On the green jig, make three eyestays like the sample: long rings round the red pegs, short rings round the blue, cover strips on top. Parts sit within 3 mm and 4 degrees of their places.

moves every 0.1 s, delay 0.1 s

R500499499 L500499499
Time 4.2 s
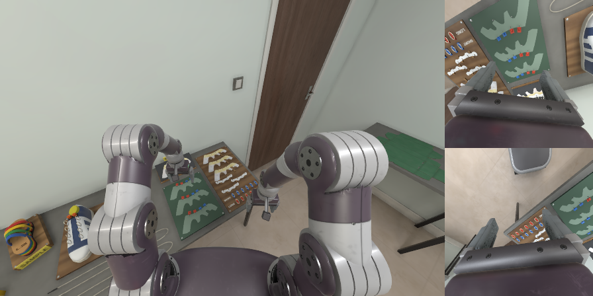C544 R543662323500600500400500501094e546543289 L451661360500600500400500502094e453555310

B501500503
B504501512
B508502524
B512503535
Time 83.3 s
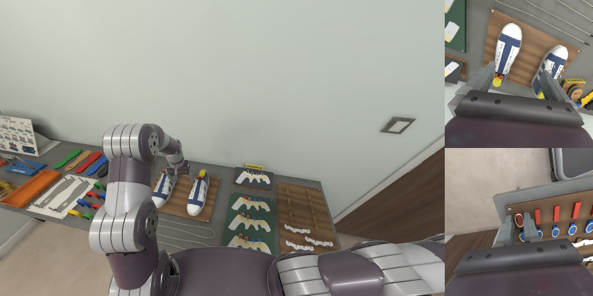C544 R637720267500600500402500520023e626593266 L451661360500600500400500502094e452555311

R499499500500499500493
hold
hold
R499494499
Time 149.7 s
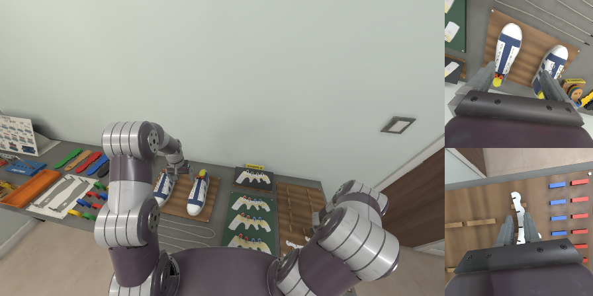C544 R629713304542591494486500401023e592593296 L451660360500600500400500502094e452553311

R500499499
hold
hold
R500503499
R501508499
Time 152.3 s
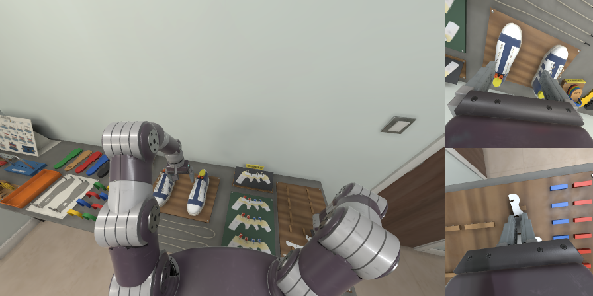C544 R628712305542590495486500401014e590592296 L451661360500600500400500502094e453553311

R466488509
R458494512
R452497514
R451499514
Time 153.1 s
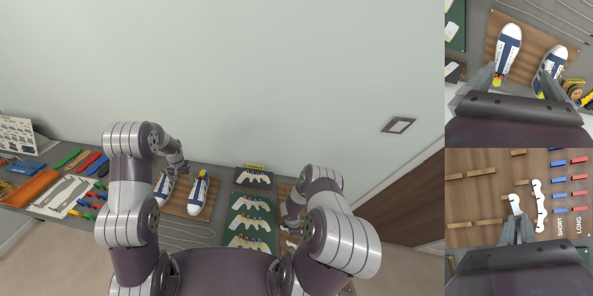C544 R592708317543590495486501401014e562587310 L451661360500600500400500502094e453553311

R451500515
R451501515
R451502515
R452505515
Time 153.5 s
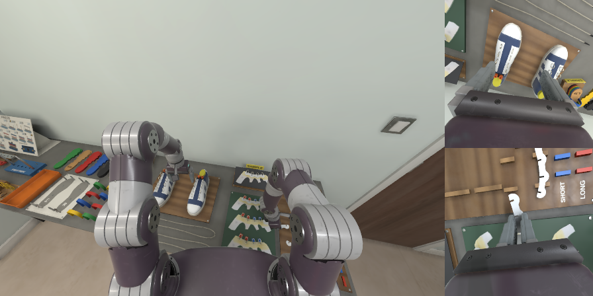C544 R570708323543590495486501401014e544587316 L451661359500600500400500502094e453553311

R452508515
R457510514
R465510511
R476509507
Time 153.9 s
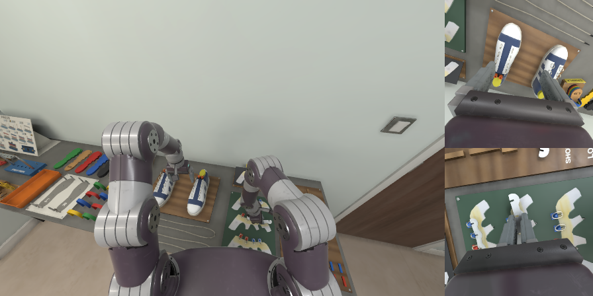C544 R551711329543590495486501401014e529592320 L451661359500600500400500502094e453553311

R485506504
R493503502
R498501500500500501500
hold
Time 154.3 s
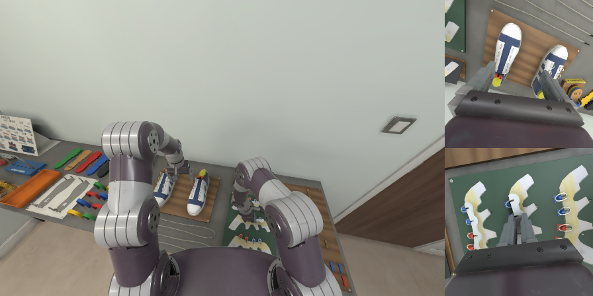C544 R545714331542591494486500401014e526593320 L451661359500600500400500502094e453553311

hold
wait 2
R501499500
hold
hold
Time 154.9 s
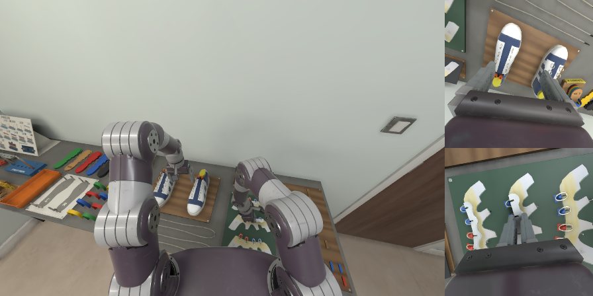C544 R545714331542591494486500401014e526593320 L451661359500600500400500502094e453553311

hold
R500501499
R500503499
R501504499499500500500
R501504500
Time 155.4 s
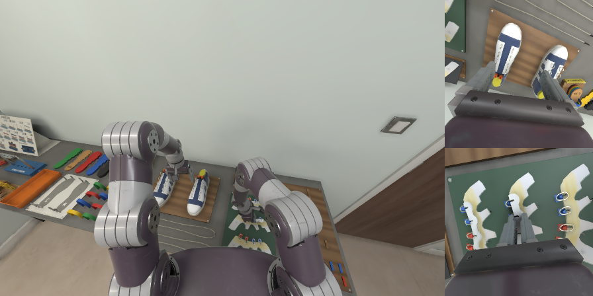C544 R545715331542591494486500401014e526595321 L451661359500600500400500502094e453553311

R500505500
R500505499
R500504499
R500502499
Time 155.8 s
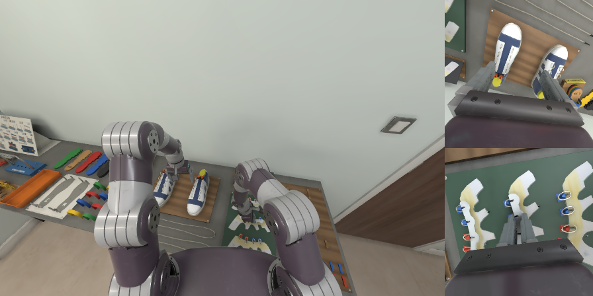C544 R545717332542591493486499401014e526597322 L451661359500600500400500502094e453553311

hold
R501500499
hold
hold
R500499499500500500509
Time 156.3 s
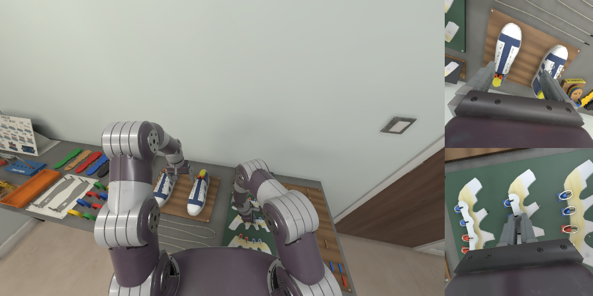C544 R545718332542591493486499401014e526597322 L451661359500600500400500502094e453553311

hold
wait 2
R501499499
R501493499
R501487498
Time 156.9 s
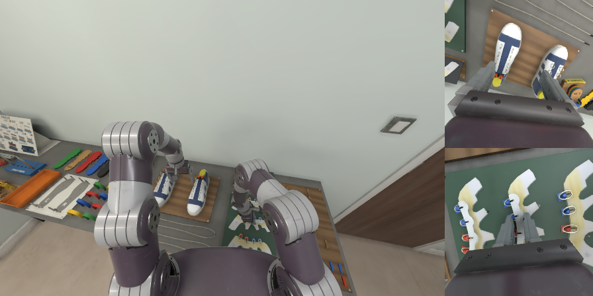C544 R545717331542591493486499401023e526596321 L451661359500600500400500502094e453553311

R505482496
R512480492
R522483487
R531488482
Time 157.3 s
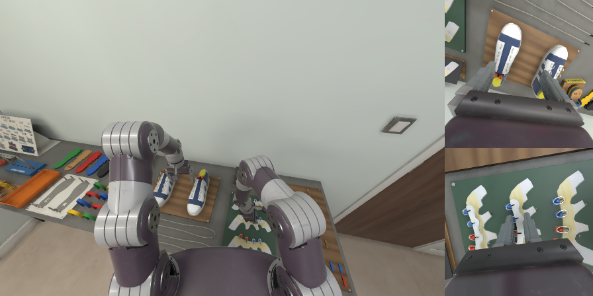C544 R549710329541591494486499401023e531588319 L451661359501600500400501502094e453553311

R539493478
R543496475
R544498473
R544500473501500499500
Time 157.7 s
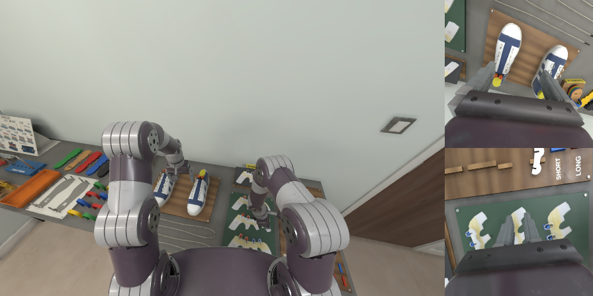C544 R566707320541591493486499401023e545586314 L451661359500600500400500502094e453553311

R544501474
R544501474
R544504474e540505483
R543507475e538508482 Le500500500
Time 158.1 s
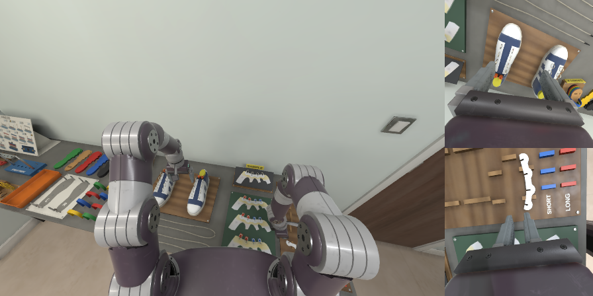C544 R586708309541591494486500401023e562587305 L451661360500600500400500502094e453553311

R538509478e533510482 Le500499500
R531508482e530510489
R522507487
R513505492
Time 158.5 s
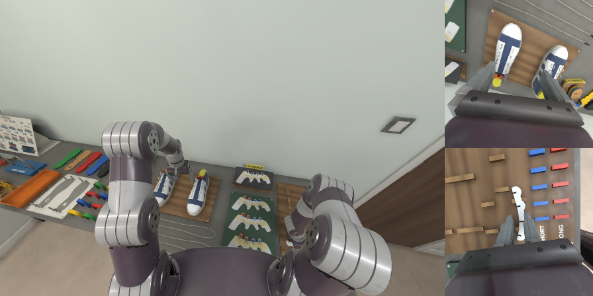C544 R601712300541591494486500401023e575591299 L451661360500600500400500502094e453553312

R506502496
hold
hold
hold
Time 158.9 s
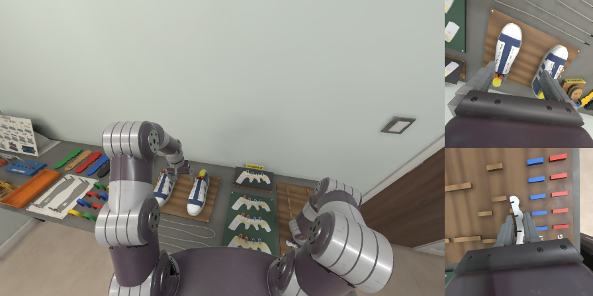C544 R603713299542591494486500401023e576592298 L451661360500600500400500502094e453553312

hold
hold
R499500500
hold
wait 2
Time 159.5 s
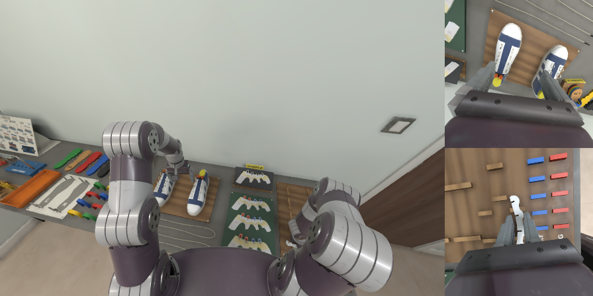C544 R603713299542590494486500401023e576592299 L451661360500600500400500502094e453553311

R500503500
R500507500
R500509500
R500508500
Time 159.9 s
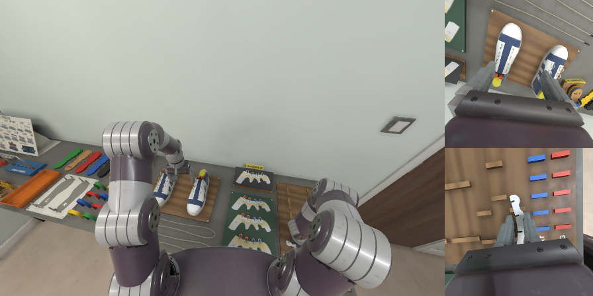C544 R603716300542590494486500401023e576595300 L451661360500600500400500502094e453553312

R500506499e503506503
R500504499501500500500e503504504
Re502502503
hold
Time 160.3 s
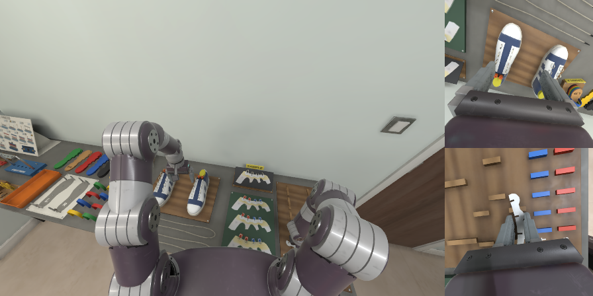C544 R603718300542590495486501401023e577597301 L451661360500600500400500502094e453553311

hold
hold
R499499499500500500497
R499499499500500500496
R500499499500500500497
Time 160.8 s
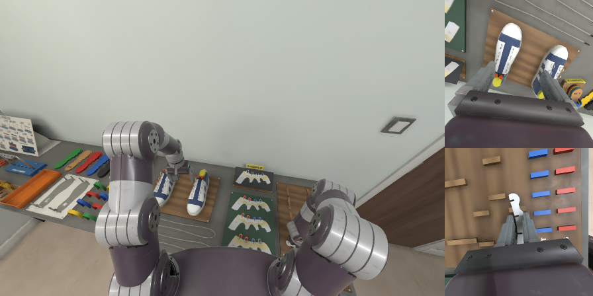C544 R603718300542590495486501401019e577597301 L451661360500600500400500502094e453553312

hold
R500500499500500500497
hold
R500499500500500500497
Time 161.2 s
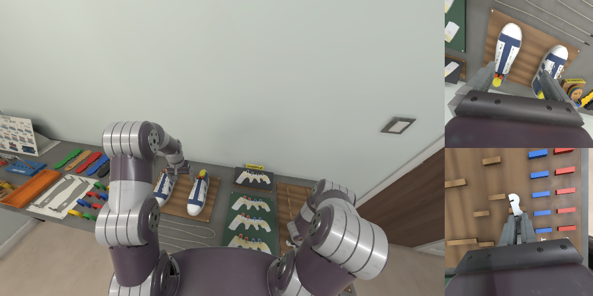C544 R604718300542590495486501401015e578597301 L451661360500600500400500502094e453553312

hold
R499496499
R499490499
R496485499
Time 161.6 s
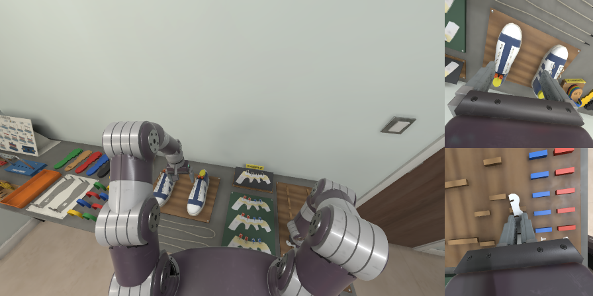C544 R603716300542590494486500401014e577595300 L451661360500600500400500502094e453553311

R491482499
R483483500
R472487501
R462491502
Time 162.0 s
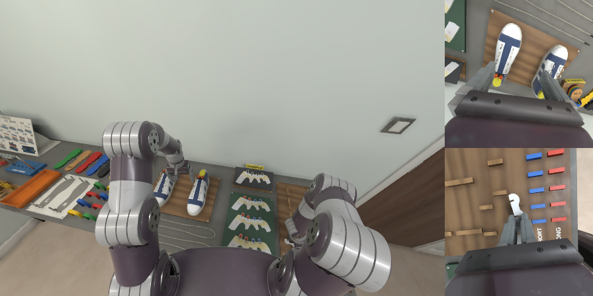C544 R596710300542590495486501401014e570588302 L451661360500600500400500502094e453553312

R455495502
R452498502
R452500502
R452500503
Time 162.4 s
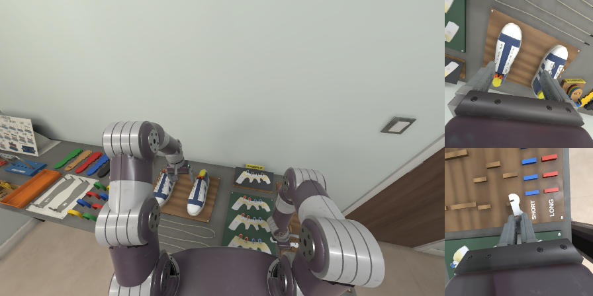C544 R575708302543590495486501401014e550587306 L451661360500600500400500502094e453553312

R452501502
R452503502
R451506503
R454509503
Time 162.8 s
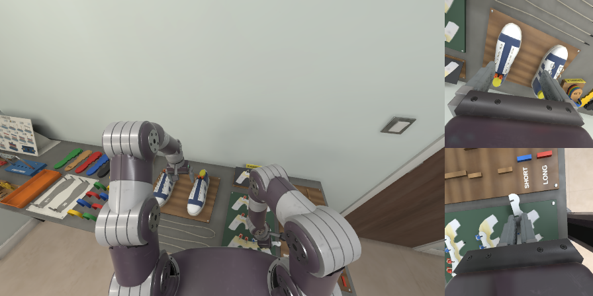C544 R554710303543590495486501401014e528588308 L451661360500600500400500502094e453553312

R461511503
R470510502
R480507501
R490505500
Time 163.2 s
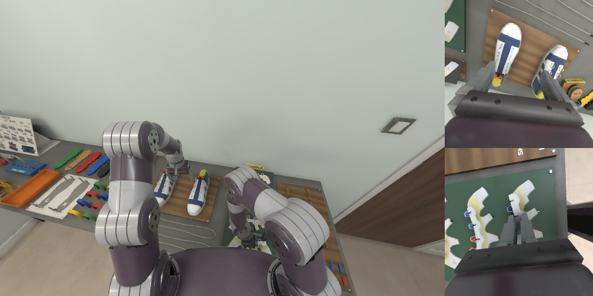C544 R541714304542590495486501401014e515592309 L452661359500600500400500502094e453553311

hold
R499500500
hold
hold
